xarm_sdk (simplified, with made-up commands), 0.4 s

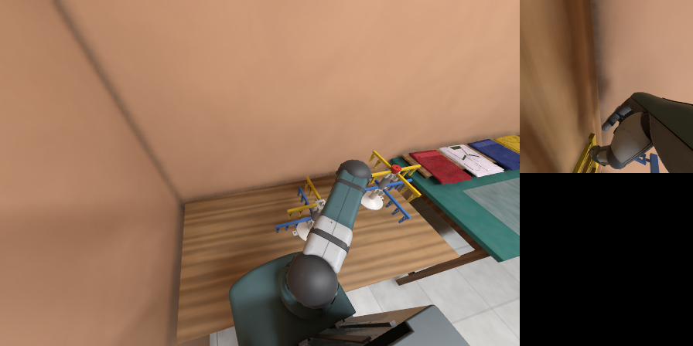R 496 -615 43, -11 -74 -66, 99 -14 0, 18, tips 15 24 124, 15 69 125, 6 44 74. Base. Head -20 48. Camera 14 145 881, 63 -23 -74, -34 -94 0
arm.set_servo_cartesian([496.0, -614.6, 43.1, -179.8, 48.4, 82.0])
arm.set_gripper_position(155)
arm.move_thumb(15.4, 24.0, 124.1)
arm.move_index(15.4, 69.1, 125.3)
arm.move_middle(6.4, 44.0, 74.2)
base.move(0.0, 0.0, 0.0)
head.move(-20.1, 47.5)

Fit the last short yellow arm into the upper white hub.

arm.set_servo_cartesian([504.0, -656.9, 30.8, -179.8, 48.4, 80.6])
arm.set_gripper_position(153)
arm.move_thumb(15.7, 24.1, 124.1)
arm.move_index(15.3, 69.2, 125.2)
arm.move_middle(6.3, 44.0, 74.3)
head.move(-20.0, 47.5)
